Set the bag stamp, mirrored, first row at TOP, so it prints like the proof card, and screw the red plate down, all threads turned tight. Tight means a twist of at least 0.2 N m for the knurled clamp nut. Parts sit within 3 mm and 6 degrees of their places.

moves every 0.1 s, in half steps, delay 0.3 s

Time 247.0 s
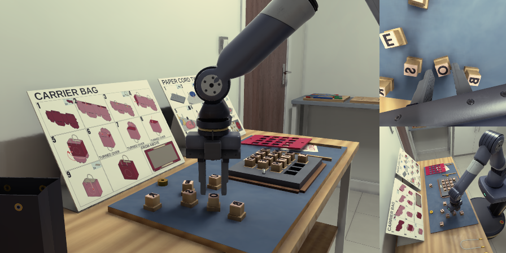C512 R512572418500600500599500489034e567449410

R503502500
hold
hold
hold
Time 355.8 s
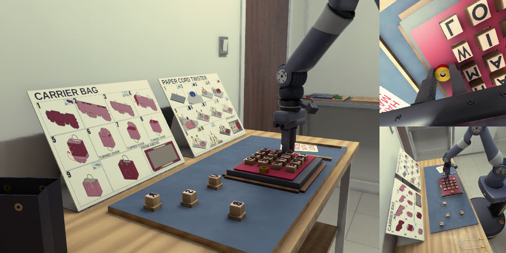C512 R575572498500600500428500431024e600446453

R500500500500500500507
hold
hold
R501498499500494500500
R501498499500472500500
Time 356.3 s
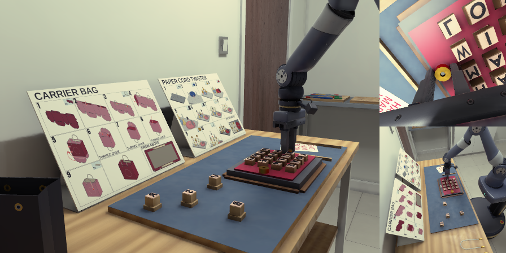C512 R575572498500600500427500431033e600446453

R501498499500444500500
R500498500499416501500
R500500500499396501500
R501500499500390500500
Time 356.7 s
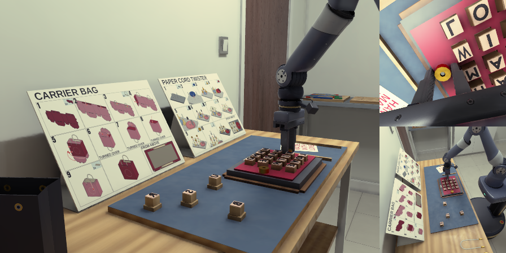C512 R575572498500600500434500425031e600446453

R501500499500388500500
R501498499499388501500
R500498500499390501500
R500498500500386503500
